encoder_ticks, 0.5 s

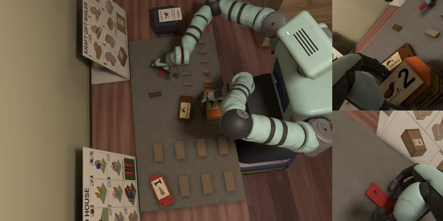R joints 62 59 -57 106 68 -102 118, 569 -250 15, 1 0 -100, 90 -44 1, 19, tips 13 17 91, 14 62 92, 5 37 62. L joints 127 25 -103 129 -144 93 -71, 364 -30 85, 2 1 -100, -100 0 -2, 56, tips 13 -5 104, 18 -73 105, 3 -74 105. Torso joints 193. Base. Camera 561 431 1248, 1 -36 -93, -99 11 -5
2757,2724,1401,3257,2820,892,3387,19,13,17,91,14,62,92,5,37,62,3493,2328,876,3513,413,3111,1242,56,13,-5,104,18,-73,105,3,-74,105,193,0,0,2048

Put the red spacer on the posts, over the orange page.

2752,2719,1398,3253,2809,900,3385,19,13,17,91,14,61,92,5,37,62,3488,2324,869,3511,405,3109,1247,41,13,-14,104,18,-67,105,3,-71,105,193,0,0,2048
